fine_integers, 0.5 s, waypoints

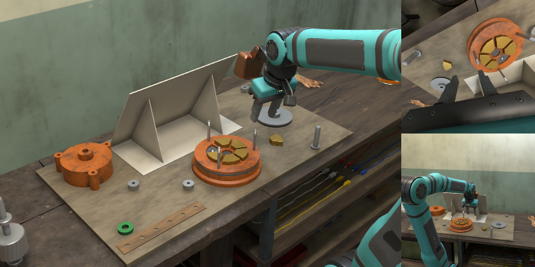R 465 -91 153, 31 -5 -95, 19 98 1, 46. Camera -311 791 841, 64 -55 -54, -65 -76 0
46492,-9139,15339,2653,28153,-265,4600

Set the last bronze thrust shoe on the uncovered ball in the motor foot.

48860,-18255,6534,5992,30865,-34,4600
